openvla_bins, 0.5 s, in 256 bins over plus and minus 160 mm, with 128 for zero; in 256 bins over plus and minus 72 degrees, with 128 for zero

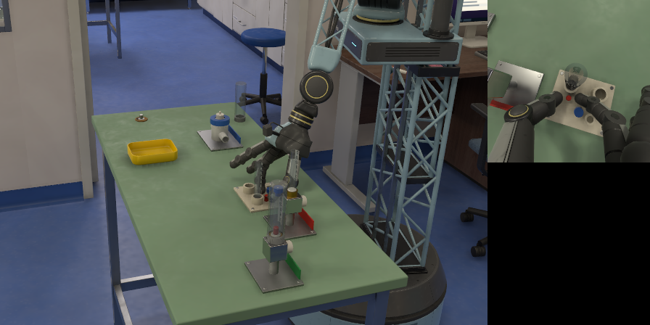R 61 67 1631, -41 90 13, -56 -36 75, 21, tips 0 -23 176, 30 125 157, 0 21 178, -30 125 157. Camera 791, 3 -90 -43

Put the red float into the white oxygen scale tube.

128 133 130 128 128 128 33 128 129 128 128 128 128 128 128 128 128 128 128
